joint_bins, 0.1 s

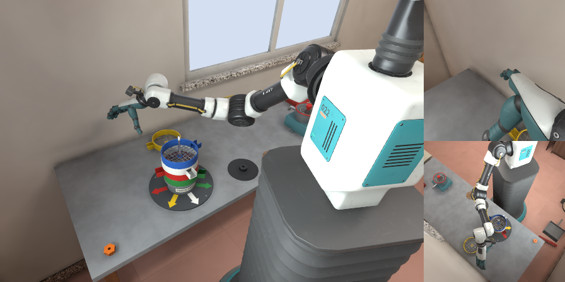R joints 20 37 82 29 -61 47, 562 -488 173, 28 31 -91, 74 -68 0, 96, tips 15 -36 106, 21 130 107, 4 131 108, -13 131 104, -31 125 83. Torso joints 435. Base. Camera 373 382 790, -14 -77 -63, -99 15 3

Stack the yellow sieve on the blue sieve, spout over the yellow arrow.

128 128 127 128 128 128 255 128 128 128 128 128 128 128 128 128 128 128 128 128 128 128 128 128 128 128
